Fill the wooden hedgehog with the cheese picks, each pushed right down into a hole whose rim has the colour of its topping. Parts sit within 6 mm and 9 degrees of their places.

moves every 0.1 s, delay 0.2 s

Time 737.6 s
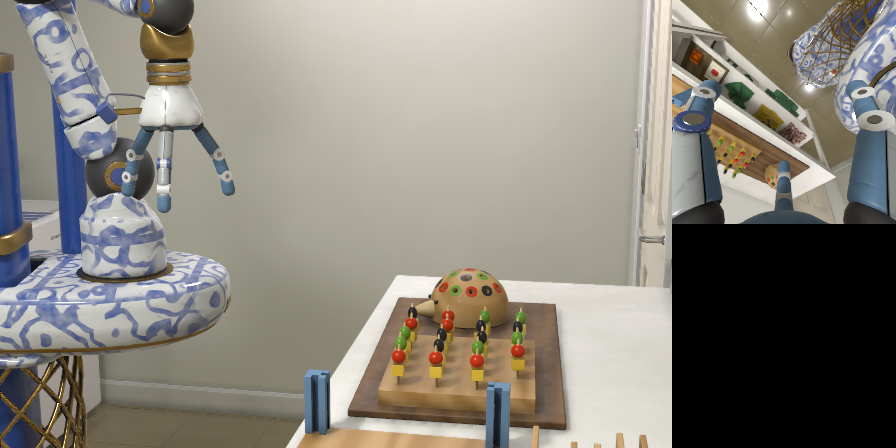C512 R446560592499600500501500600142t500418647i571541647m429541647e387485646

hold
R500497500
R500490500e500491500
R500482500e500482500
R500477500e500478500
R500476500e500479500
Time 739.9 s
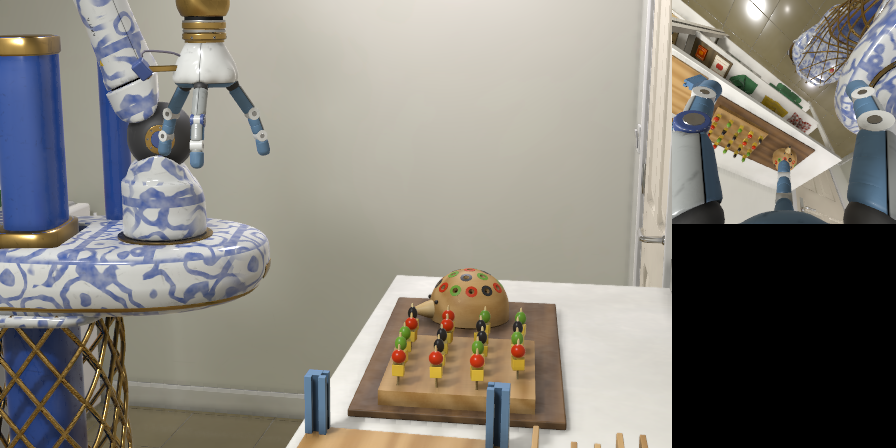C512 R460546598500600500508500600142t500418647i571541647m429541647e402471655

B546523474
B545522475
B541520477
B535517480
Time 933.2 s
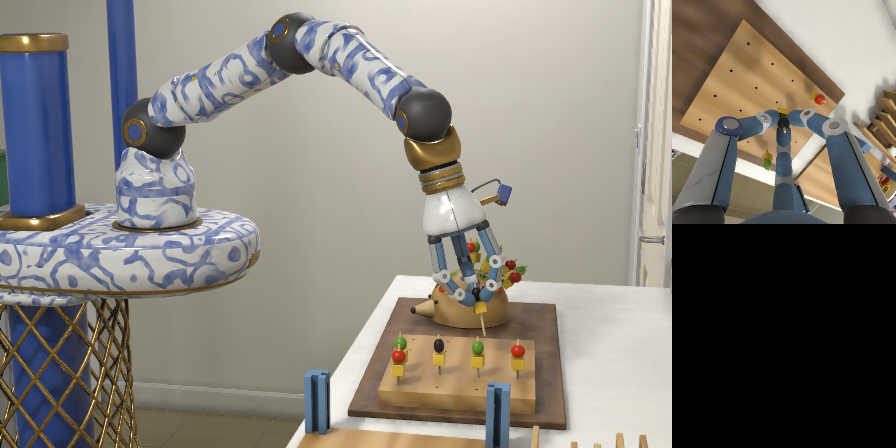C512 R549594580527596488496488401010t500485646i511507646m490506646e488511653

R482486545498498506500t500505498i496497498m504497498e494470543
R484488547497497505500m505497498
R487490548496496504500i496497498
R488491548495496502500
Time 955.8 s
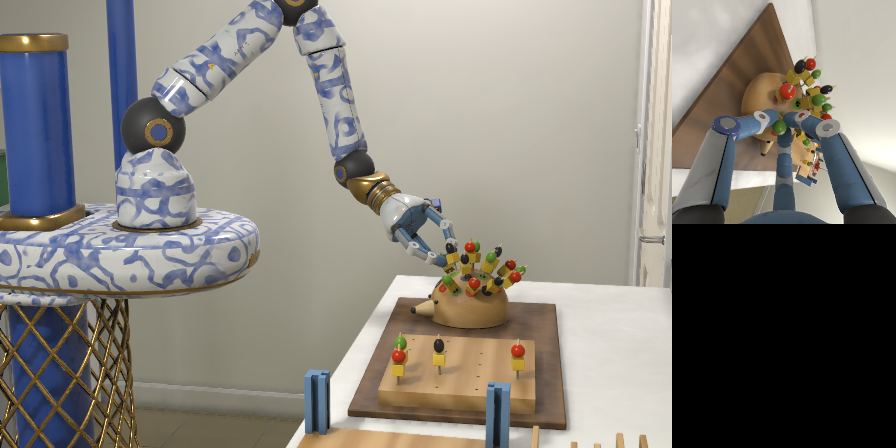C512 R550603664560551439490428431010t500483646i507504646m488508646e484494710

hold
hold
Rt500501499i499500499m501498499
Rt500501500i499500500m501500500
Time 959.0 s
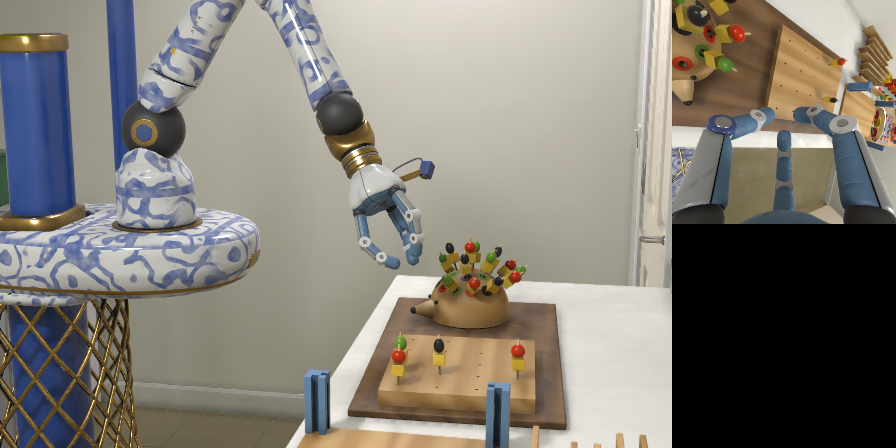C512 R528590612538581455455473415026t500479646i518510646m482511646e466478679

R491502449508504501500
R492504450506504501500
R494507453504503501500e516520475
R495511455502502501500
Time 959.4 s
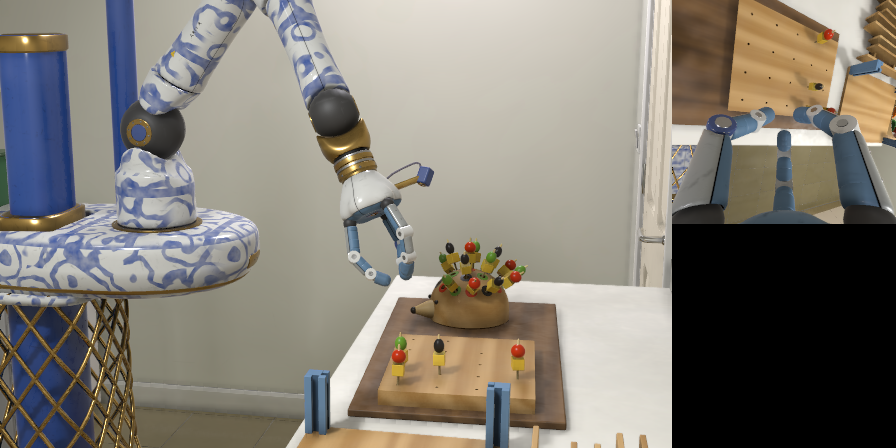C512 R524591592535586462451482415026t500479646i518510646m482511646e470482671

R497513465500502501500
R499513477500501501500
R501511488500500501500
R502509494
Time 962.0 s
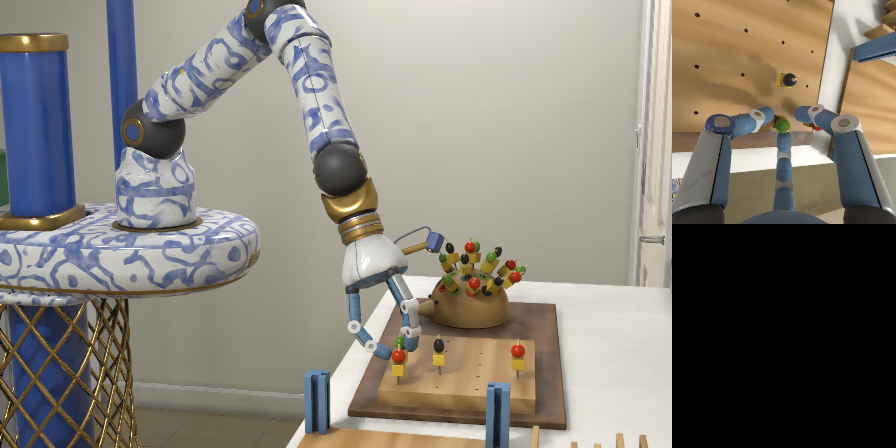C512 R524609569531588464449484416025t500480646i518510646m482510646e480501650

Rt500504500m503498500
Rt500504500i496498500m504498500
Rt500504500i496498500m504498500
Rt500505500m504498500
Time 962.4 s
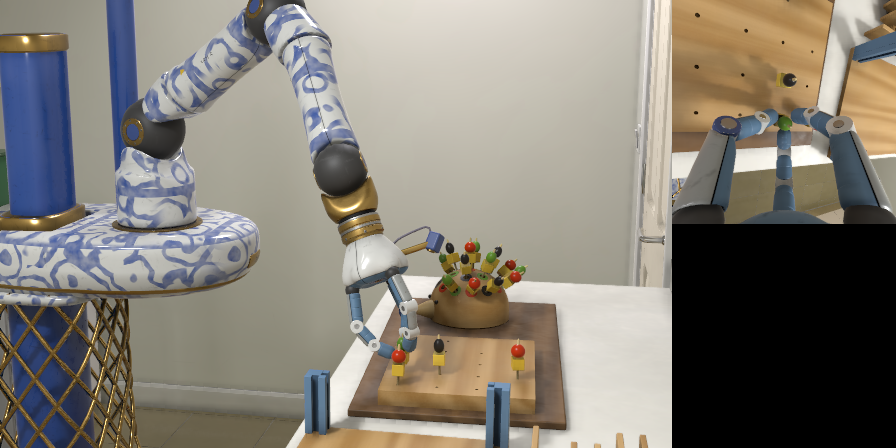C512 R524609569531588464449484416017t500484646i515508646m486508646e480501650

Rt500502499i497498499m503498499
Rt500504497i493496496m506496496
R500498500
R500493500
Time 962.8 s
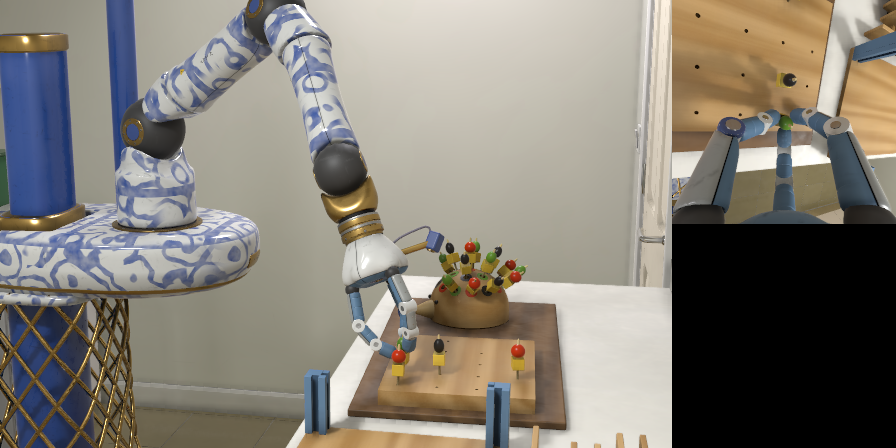C512 R524609569531588464449484416015t500486647i514508647m487508647e480501650

R500486500i495497497
R500481500
R500480500
R500486500
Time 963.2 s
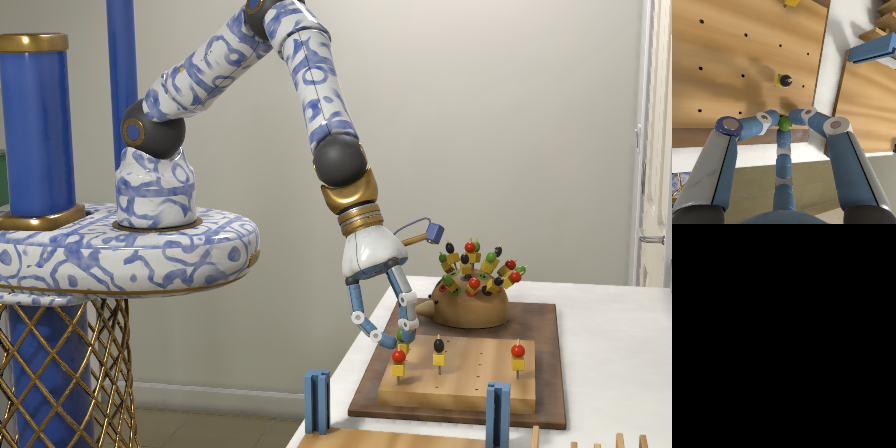C512 R524604569531588464449484416013t500486646i513507646m487507646e480499653

R500492499t500503499i498499499m502500499
R500497499
hold
Rm502499499
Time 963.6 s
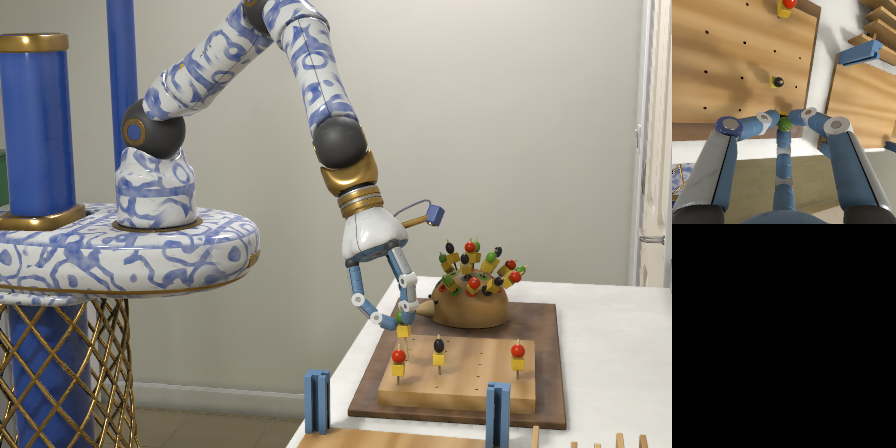C512 R524600569531588464449484416013t500486646i513508645m488507645e479497654

hold
R500497501
R500493501500501499500
R500489503500501498500
R501487506501501497500
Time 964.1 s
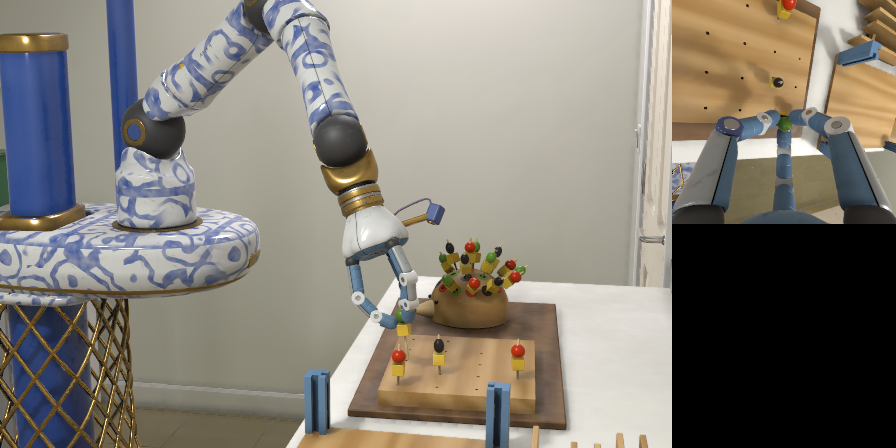C512 R524598570531588464448484416013t500486646i513508645m488507645e479497655

R502485513502501496500
R504482524504502494500
R506481535506503492500
R506483543507503491500
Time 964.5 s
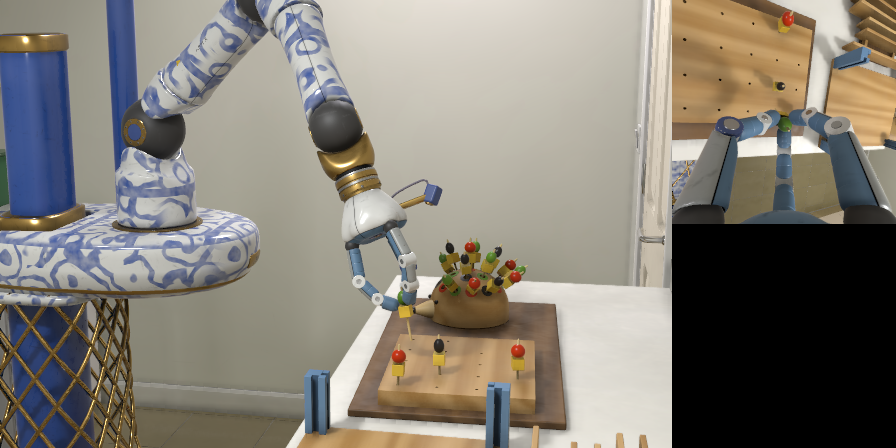C512 R526592576537587466446490417013t500486646i513508645m488507645e475490659

R508486548506503491500i497497499m503498499
R509488550506503492500t500504498i496496498
R509490551505503493500m504497498
R509493552504502494500t500505498e484485522
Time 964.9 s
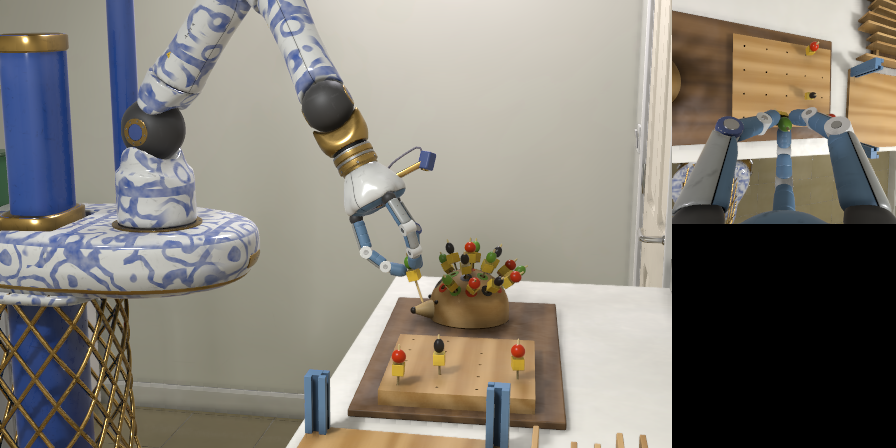C512 R529586593546584470441503419013t500486646i513507646m488507646e468482665

R509495551503501496500t500503499i498498499m502499499e486488521
R510496551503500497500
R510498551502499497500
R511501551501498498500
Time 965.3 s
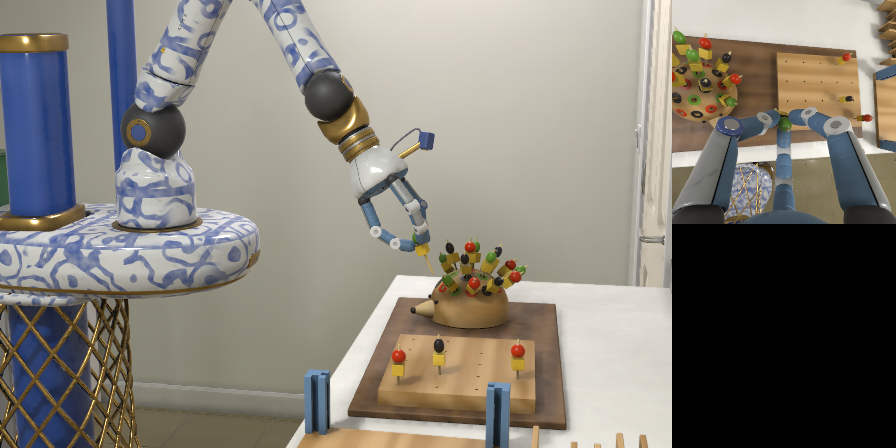C512 R534582619552581474440513421012t500486646i513507646m488507646e458474676

R512504547501497499500
R513509541502496500500
R512512530502497500500e513504512
R509512517502498500500e515506511
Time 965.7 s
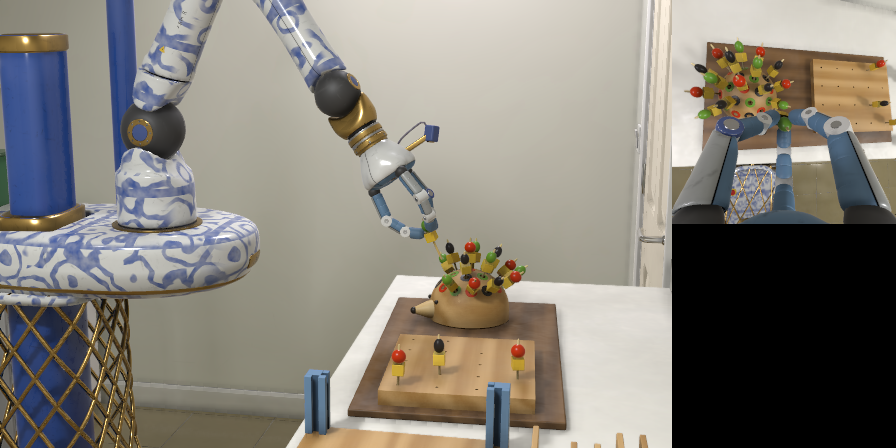C512 R539583637554580476442515420013t500486646i513507646m488507646e456472679

R506511507
R504510502
R504507501
R503504500
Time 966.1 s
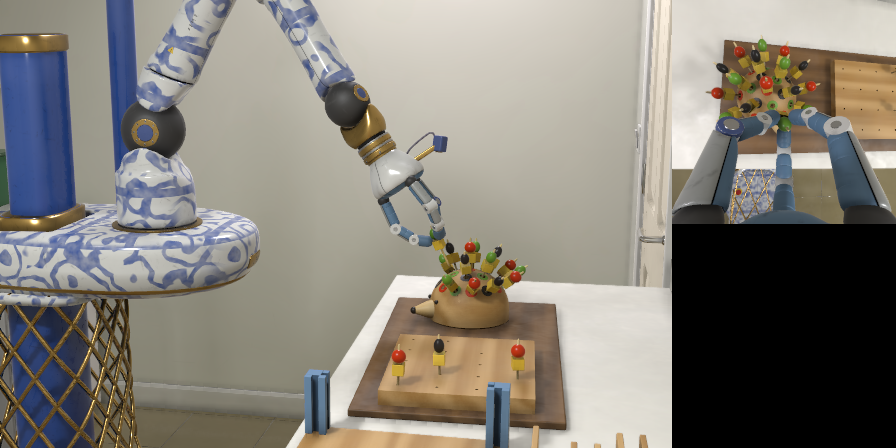C512 R543589644555581479444517419013t500486646i513507646m488507646e463475685

R501502499
hold
hold
hold
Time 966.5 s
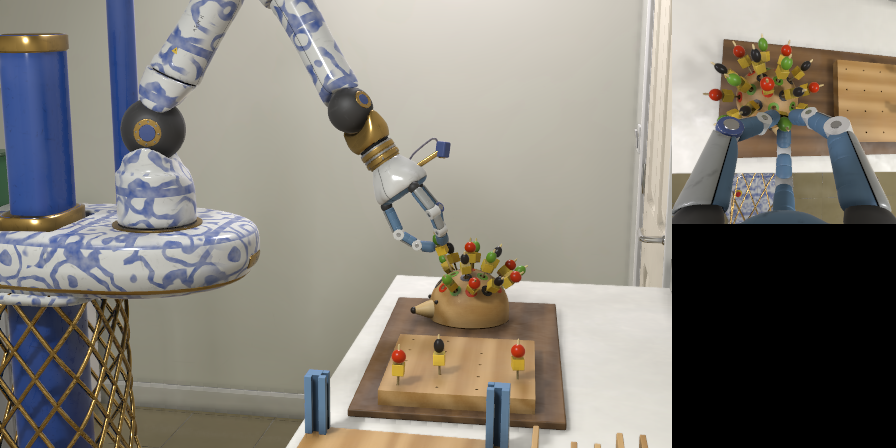C512 R544590644555581479445517419013t500486646i513507646m488507646e465476686

R500501500
R501503501501500500500
R502504501
R502505500
R502505500
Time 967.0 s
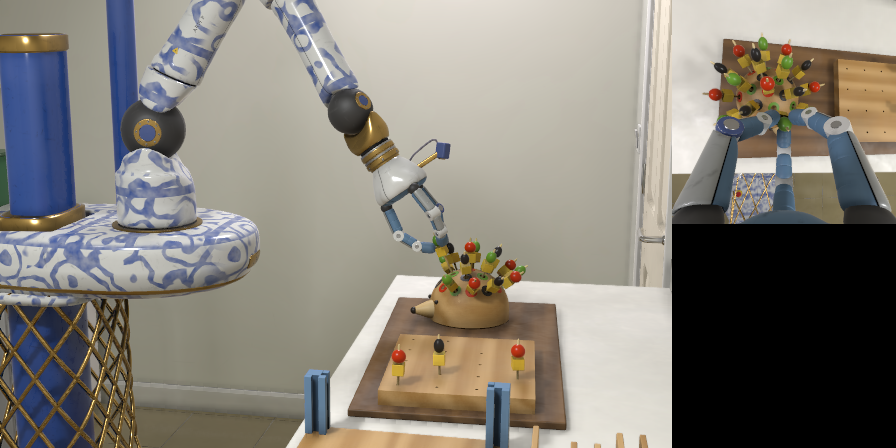C512 R544591644555581480445517419013t500486646i513507646m488507646e466477686

R502504501
R502504500
R502504500
R502505500
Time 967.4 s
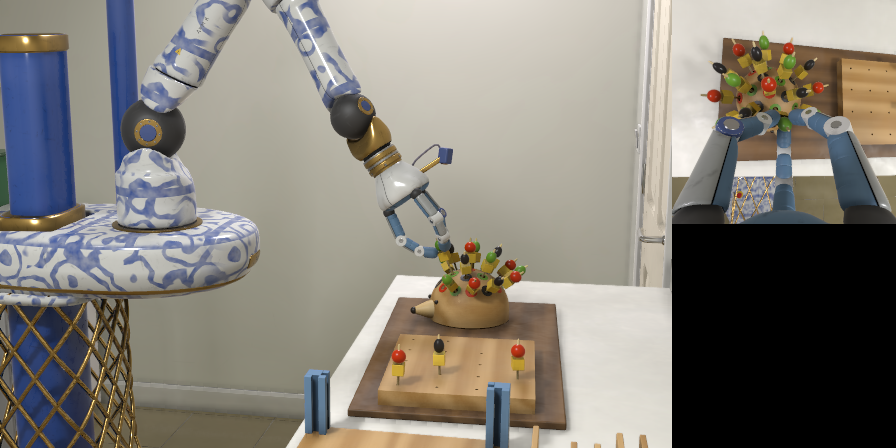C512 R545593645555581480445518419013t500486646i513507646m488507646e468478687

R502505501
R502505501
R502505500
R503504500t500504498m501499500
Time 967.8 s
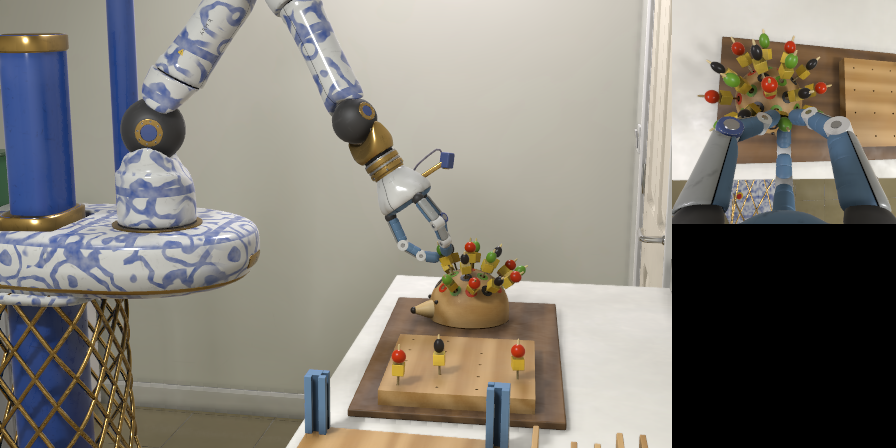C512 R546595645555581480445517419012t500486646i513507646m488507646e471480688

R503504500
R502504500
R502504500
R500499500i496496498m503497498
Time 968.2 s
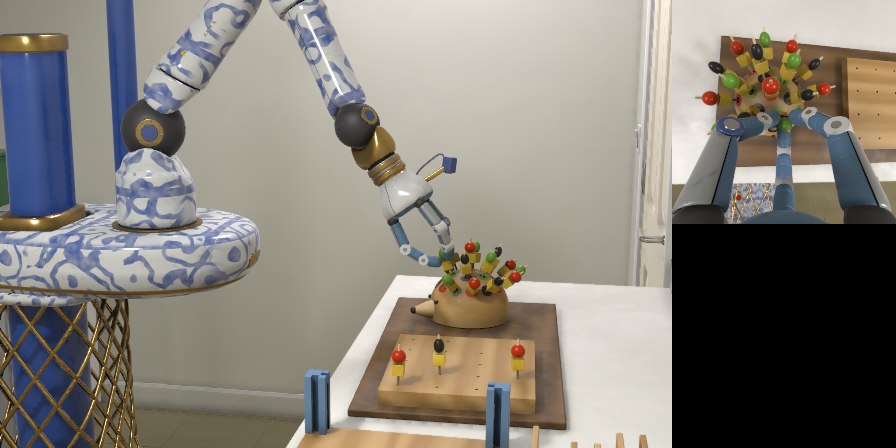C512 R547597645555581480445517419012t500487645i513507646m488507646e473481689

hold
hold
Ri496497498
hold
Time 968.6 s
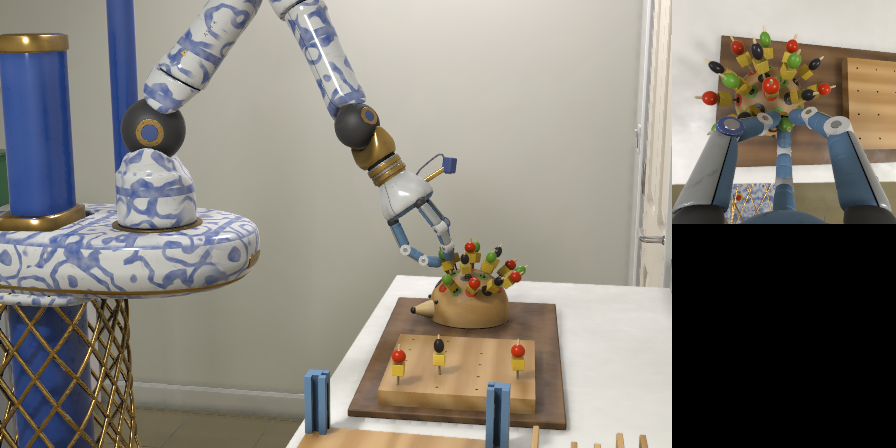C512 R547596645555581480445517419012t500487645i513507646m488507646e472481689

hold
hold
hold
hold
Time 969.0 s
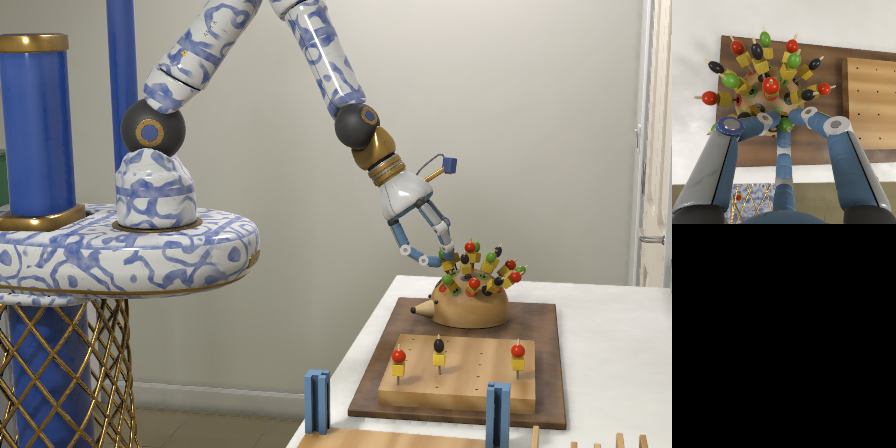C512 R547596645555581480445517419012t500487646i513507646m488507646e472481689

hold
Rt500502499i498499499m502499499
Rt500500499i499500500m501500500
Rt500499500i501500500m499500500
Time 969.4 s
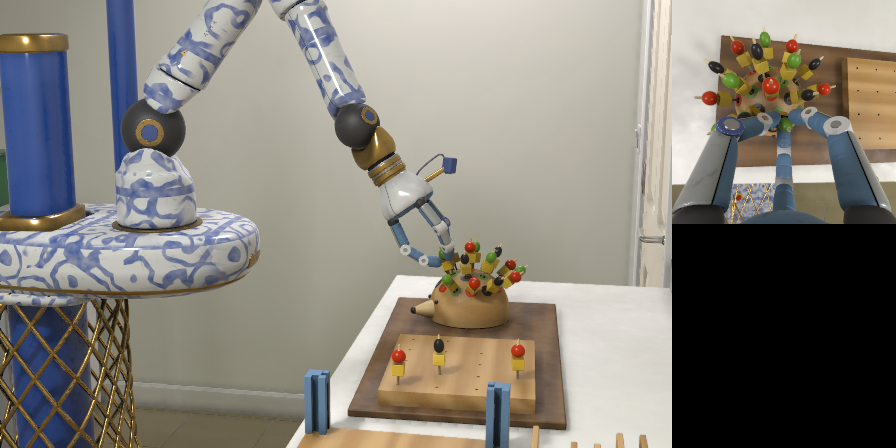C512 R547596645555581480445517419012t500487646i513507646m488507646e472481689

Rt500498500i502501500m498501500
Rt500498500i502501500m497501500
Rt500497500i503502500m497502500
Rt500497500i502501500
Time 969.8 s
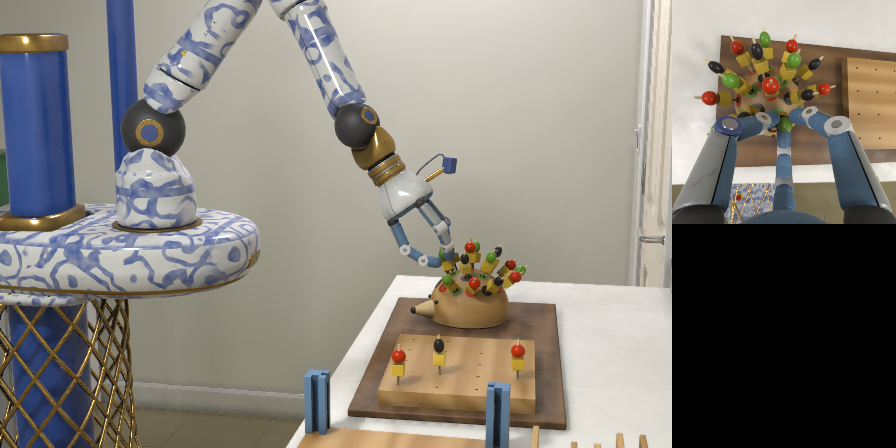C512 R547596645555581480445517419016t500485645i515508646m486508646e472481689

R500500500t500496500m498501500
Rt500497501i501501501m498501501
Rm498501501
R499498500t500499501
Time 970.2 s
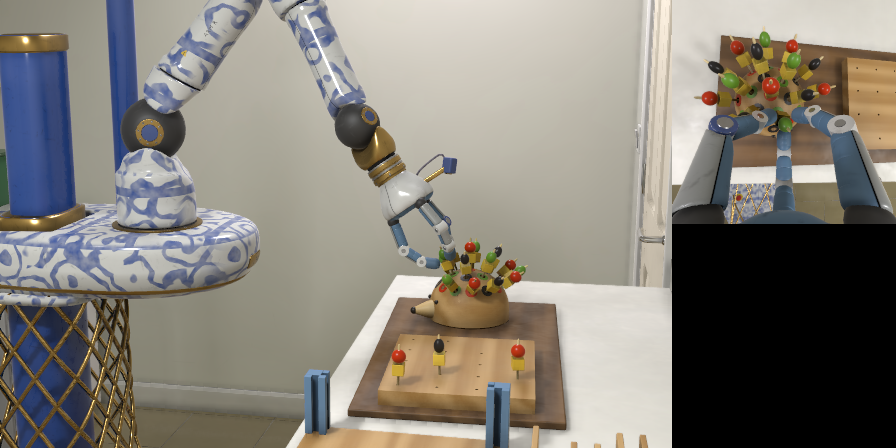C512 R547596645555581480445517419022t500481646i517509646m484509646e473481689

R496493500t500499500i500501500
R493488500t500499500
R490484499
R488483494500500499500
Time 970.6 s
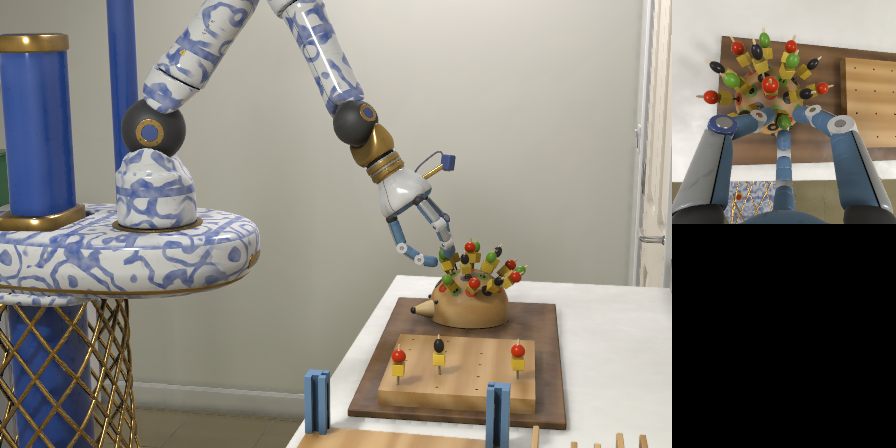C512 R546595645555581480445517419024t500480646i518510647m483510647e471480688

R488485489500500498500
R487488479500500497500
R487489467500499497500
R486491458499498498500
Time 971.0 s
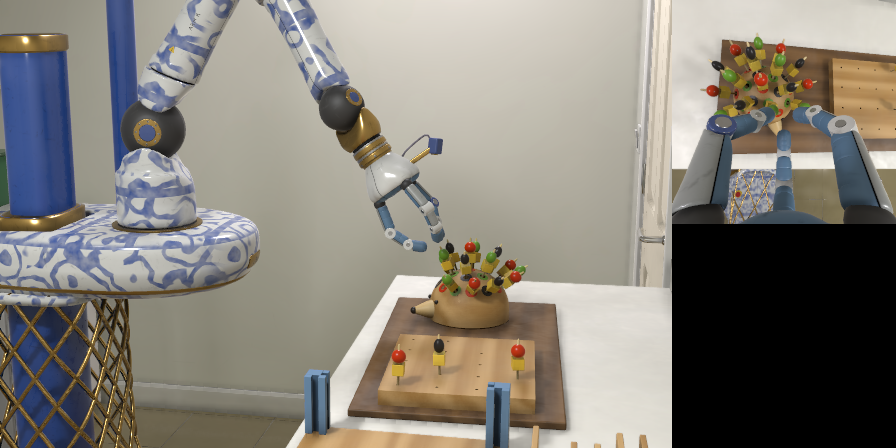C512 R541588641557580480445519419025t500479646i518510647m483510647e463475686

R486494454499496499500
R487497452499494499500
R488499451499492500500
R489500452499490502500
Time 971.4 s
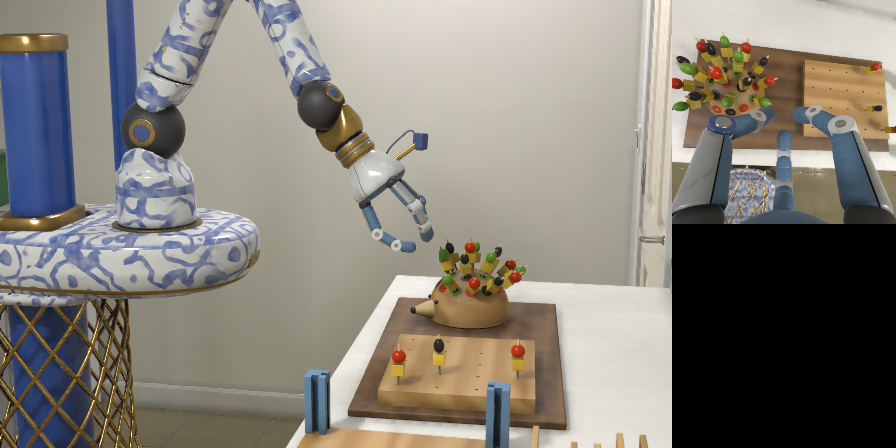C512 R534584620560578482450519415025t500479646i518510647m483510647e461475675

R489501451499488504500
R490503451498487506500
R491504451497487508500
R491505451496487509500
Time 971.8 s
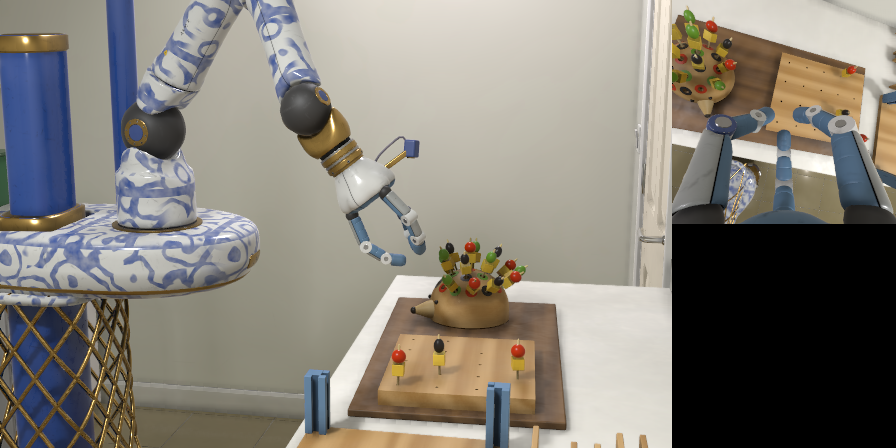C512 R528585599558581492465515407025t500479646i518510647m483510647e467482663

R491506452495488510500
R492507452494490511500
R493509454492491512500
R494512456492492511500e515533479
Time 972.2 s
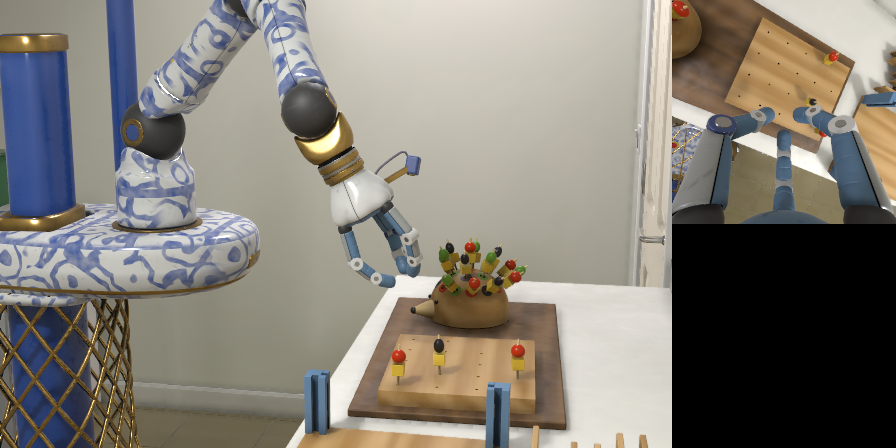C512 R524588578545589496482505402025t500479646i518510647m483510647e474494651

R496516460492493510500
R498517470493495508500
R500515481494497505500
R501512491497498502500
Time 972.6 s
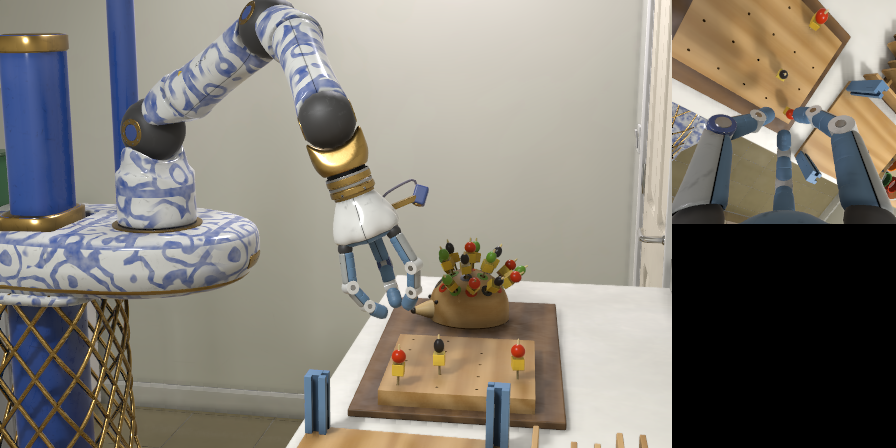C512 R521594563532594491492494401025t500479646i518510647m483510647e478506643

R501509497499499501500
R501506498
R501505500
R501503500
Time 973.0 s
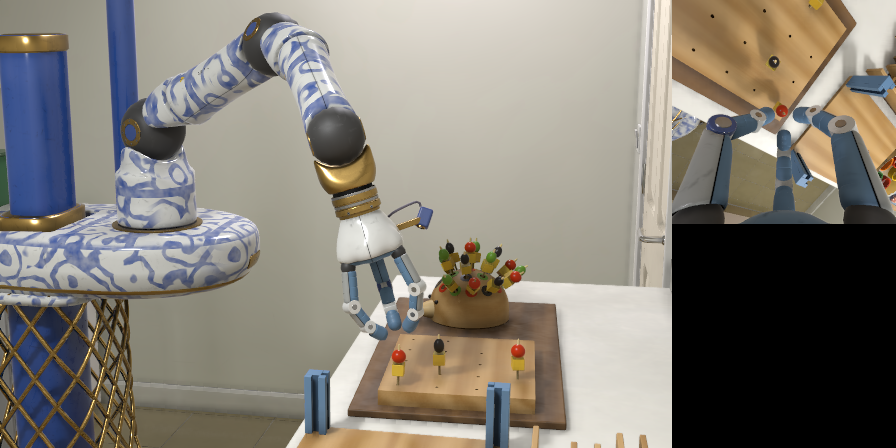C512 R521599559528595489495490401025t500479646i518510647m483510647e480512640

hold
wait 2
R500503500t500498500i503501500m497502500
R500508499
R501514498i502501500
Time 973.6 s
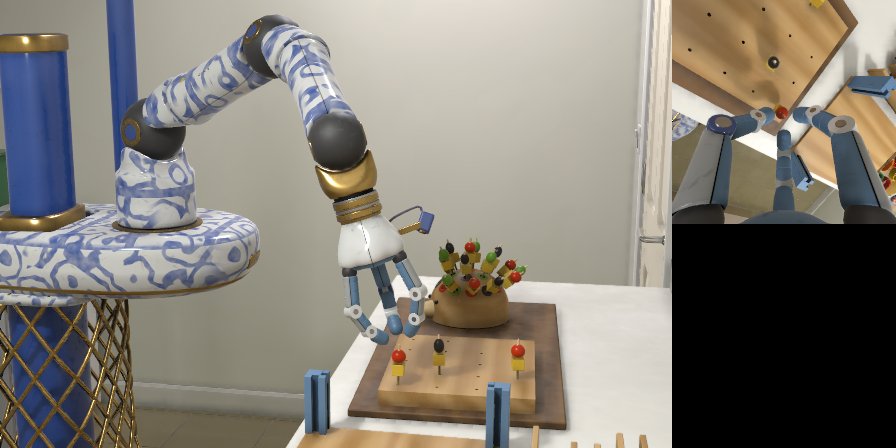C512 R521600559528595489495490401025t500479646i518510647m482510647e480513639

R502518498499500500500
R502516499
R502511500
R501507499
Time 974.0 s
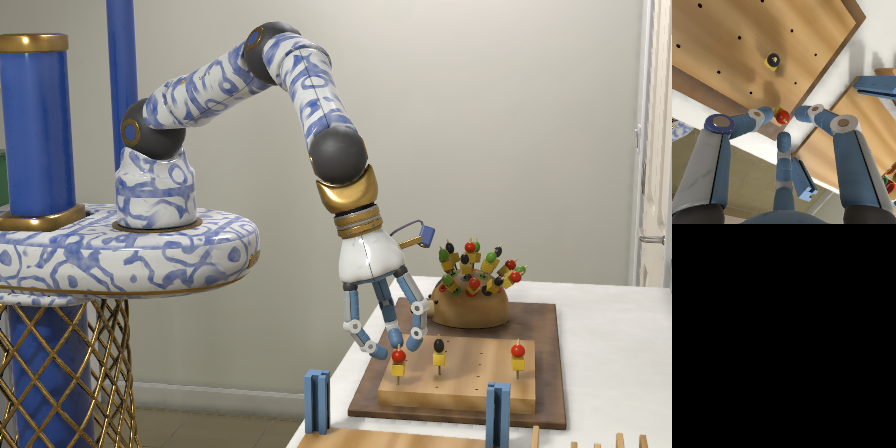C512 R522606558528595488495489401030t500477646i520511647m480512647e481516638

R500504499
hold
hold
hold
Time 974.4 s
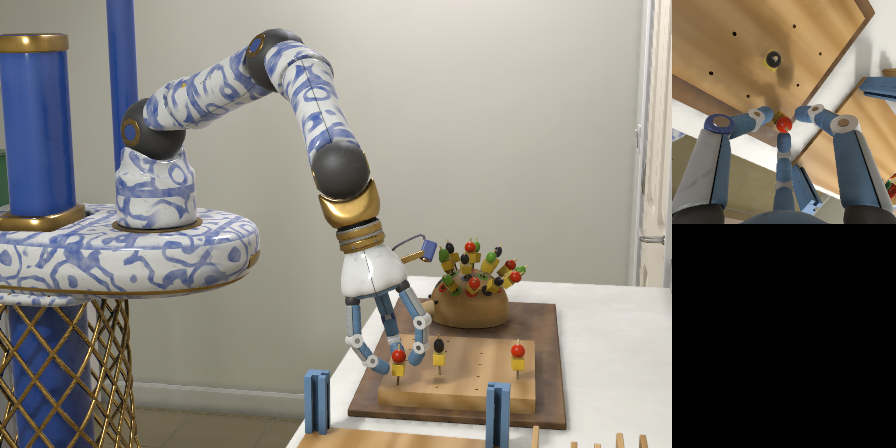C512 R522610558528595488495489401030t500477646i520511647m480512647e481518637

Rt500505500i495497500m504497500
hold
Rt500505500i495497500m504497500
Rt500505500i495497500m505498500
Rt500505500i495497500m505498500
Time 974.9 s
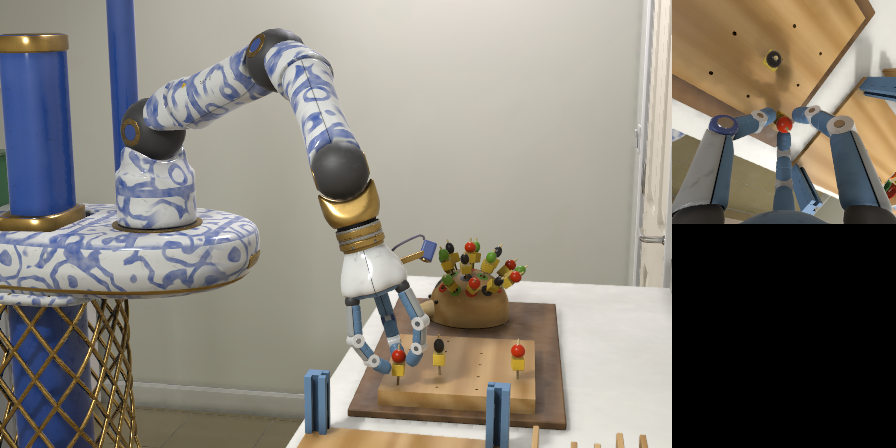C512 R522610558528595488495489401021t500482646i516509647m483509647e481518637

Rt500505500i495497500m505498500
Rt500502499i496498498m503498498
Rt500504497i492496495m507495495
R500498500
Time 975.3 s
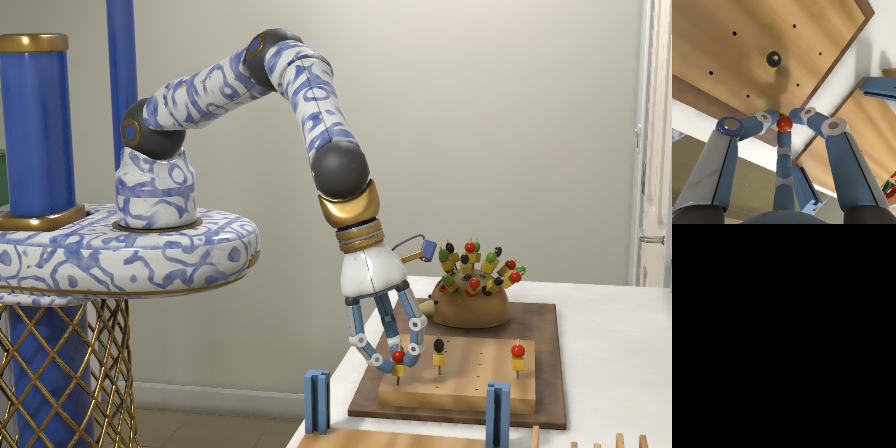C512 R522610558528595488495489401016t500485647i514508648m485509648e481518637

R500492500m507496497
R500486500i494497497m506497497
R500481500
R500481500
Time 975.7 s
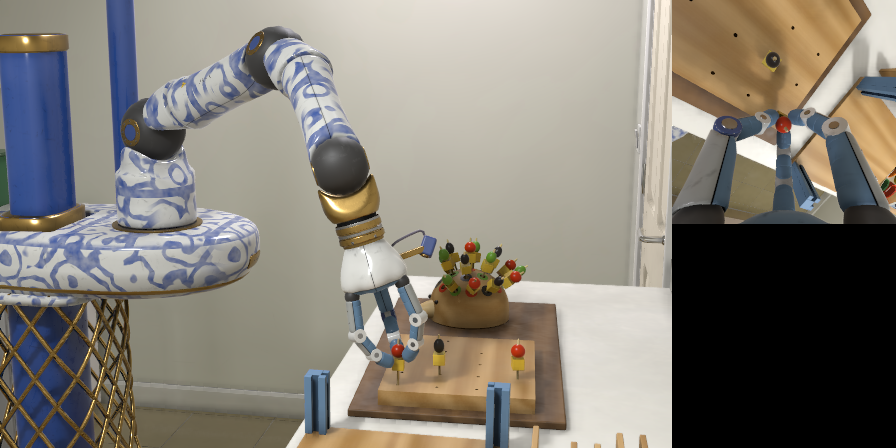C512 R522607558528595488495489401015t500484646i512507646m486508646e481517638

R500485500
R500492500
hold
hold
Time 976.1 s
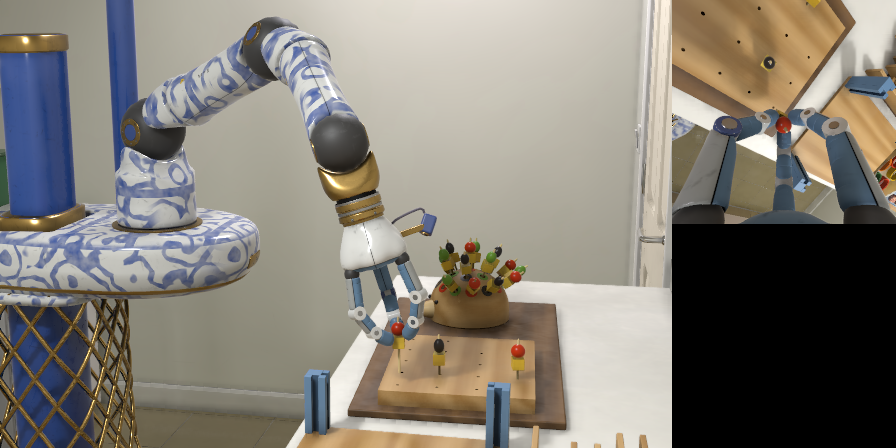C512 R522600558528595488495489401014t500485646i512507646m486508646e480513639

hold
R500496501
R500491501500500499500
R500488503501499498500
R500488507502499497500
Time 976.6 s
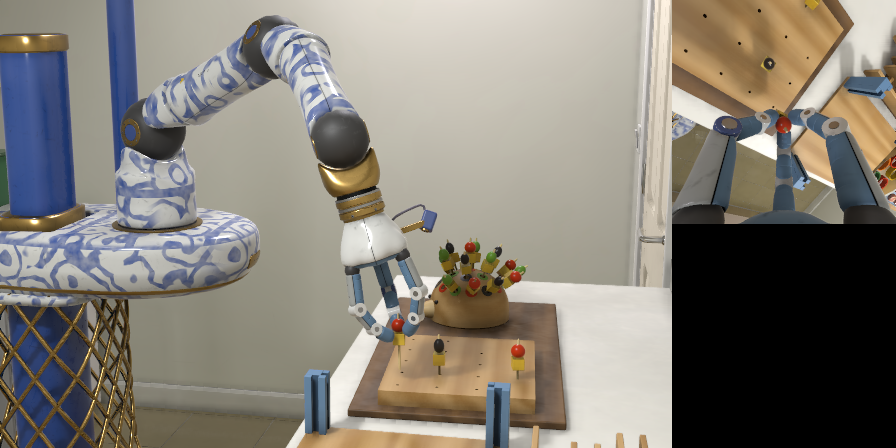C512 R522599558529595488495489401014t500485646i512507646m486508646e480513639

R500487515505498495500m505496497
R500486524507497493500e492482506
R500489532509496490500e490480507
R501492538511495488500
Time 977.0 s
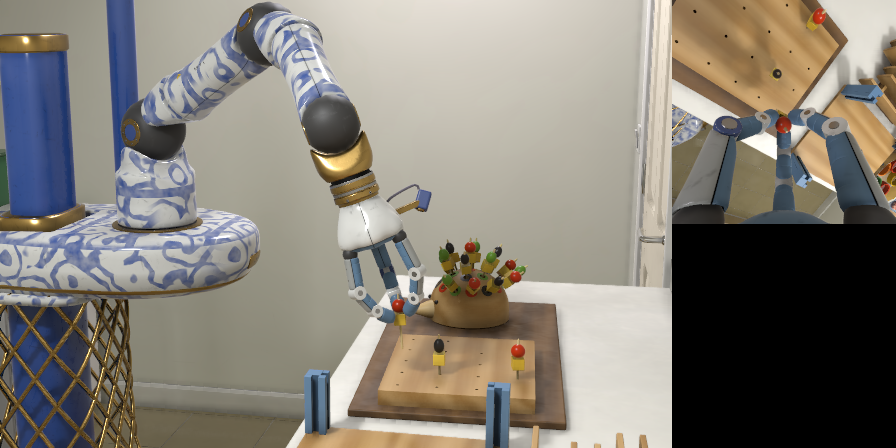C512 R522593563535594493497494400015t500485646i512507646m486508646e477508640

R500494539511495487500
R500497539511495487500
R500499540510496486500
R501500540509497485500
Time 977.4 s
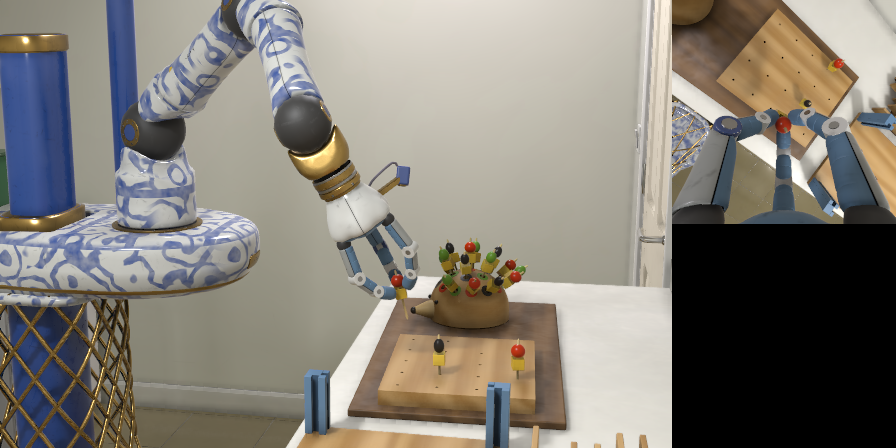C512 R523590582553584511505511401015t500484646i512507646m485508646e470497643

R501501543509498484500
R501503544508499484500
R502504546507500485500e493493502
R503505548507501485500
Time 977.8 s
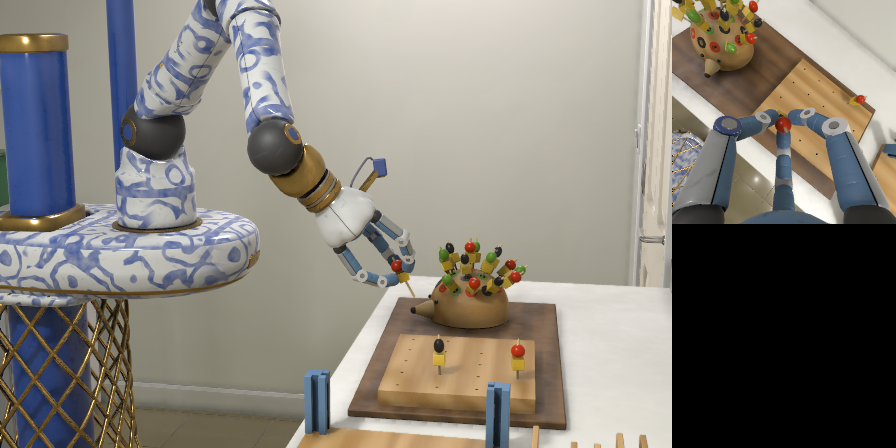C512 R525590600571567522511520403015t500484646i512507646m485508646e463491644

R505507548505502487500
R506508547503501489500
R508510544502500492500
R510512539502500494500t500505498i495496497m506496497
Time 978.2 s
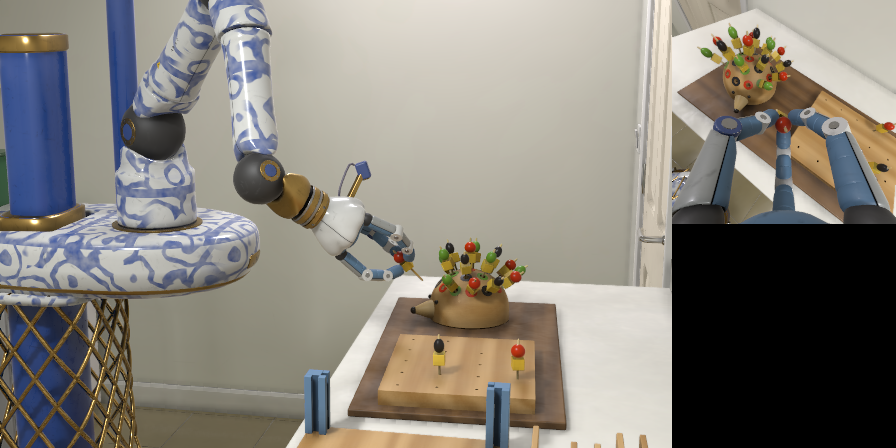C512 R528592621584550523513524404015t500484646i512507646m485508646e463490645

R511512528501499496500
R510510517499499498500
R508508509
R507506505
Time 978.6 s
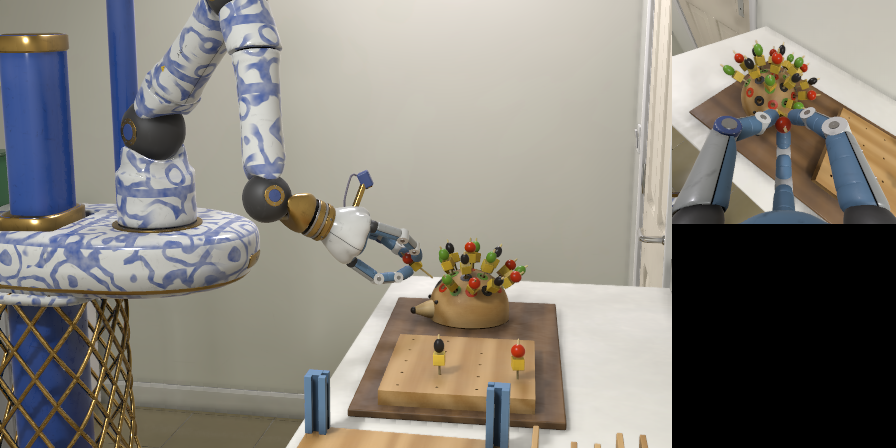C512 R532597634587544524515523404014t500484646i512506646m486508646e467493645

R505505502
R503503501
hold
R501500500
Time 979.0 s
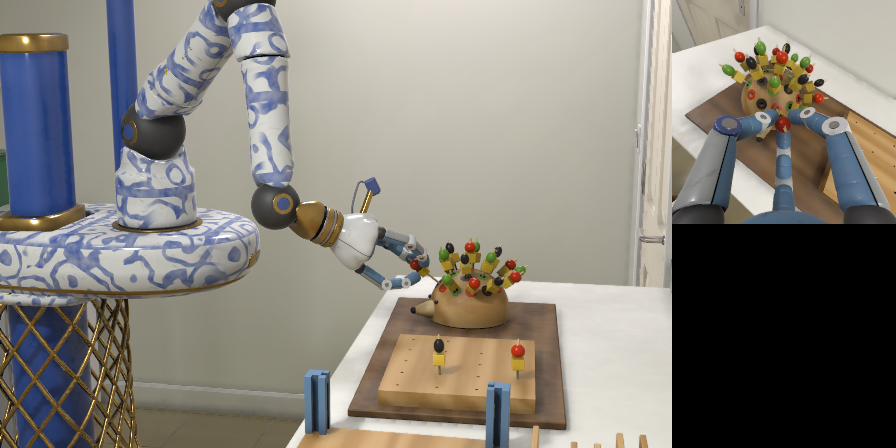C512 R535599635587544524515523404014t500484646i512506646m486508646e469494645

hold
R500500500
hold
R501501500500500501500
R503503501500499501500
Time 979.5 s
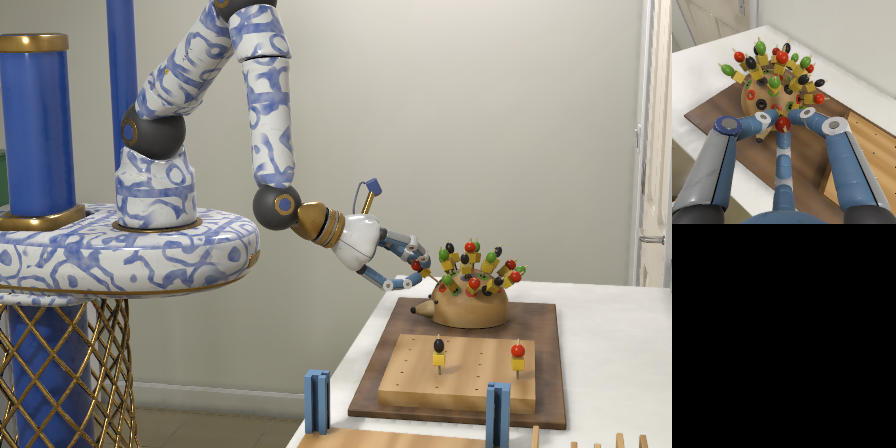C512 R535600635587544524515523404014t500484646i512506646m486508646e469494645

R504503502500499501500i496497498
R504503502
R503503501
R503503501
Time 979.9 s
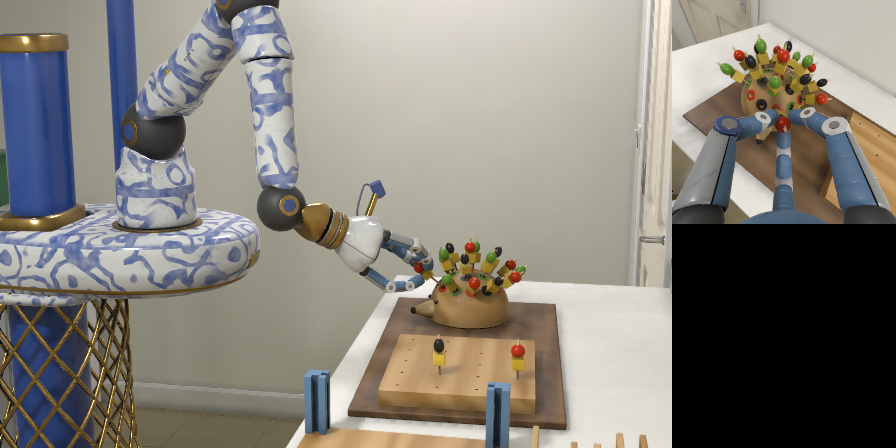C512 R536601636586545525515524404015t500484646i513506646m486508646e470495645

R504503502
R504503502
R504503502
R504503502
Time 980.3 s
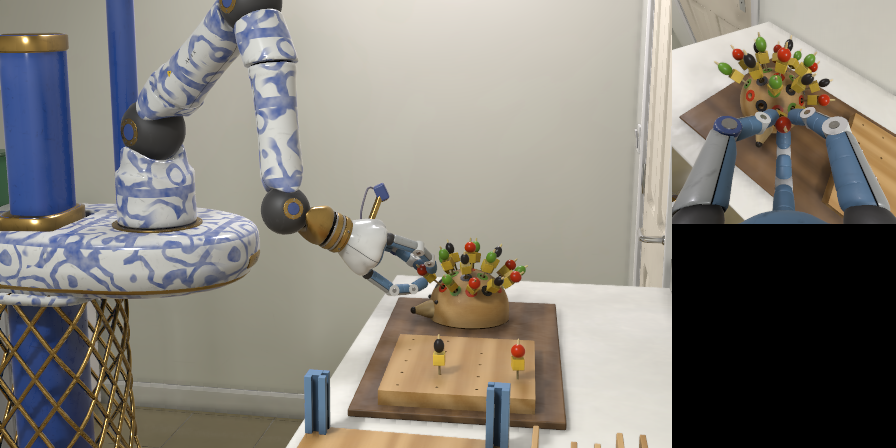C512 R538602636586545525515524404014t500484646i513506646m486508646e471496645

R504504502
R504504502i495498498m505495498
R503503502
R503503502
